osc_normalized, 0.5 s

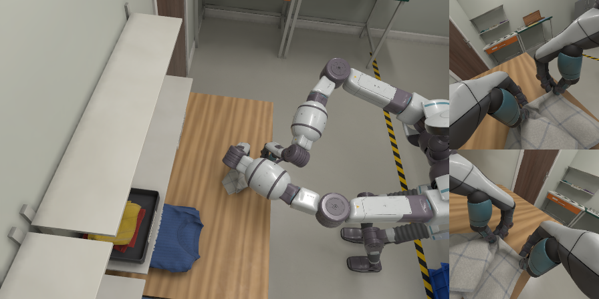R 800 -73 812, 19 2 -98, 40 -92 6, 0, tips 21 51 151, 29 71 154, 6 70 153. L 902 -54 815, -17 -5 -98, 1 100 -5, 0, tips 22 -52 151, 30 -71 154, 6 -71 153. Base. Camera 999 883 2194, 1 -59 -81, -99 -10 7

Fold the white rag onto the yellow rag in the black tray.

[0.001, -0.006, 0.000, 0.000, 0.000, 0.000, 0.75, -0.001, -0.023, 0.000, 0.001, 0.015, -0.002, 0.000, 0.015, 0.001, 0.001, -0.005, -0.001, 0.000, 0.000, 0.000, 0.72, -0.013, 0.117, 0.029, 0.002, -0.075, 0.019, -0.001, -0.043, 0.013, 0.000, 0.000, 0.000]
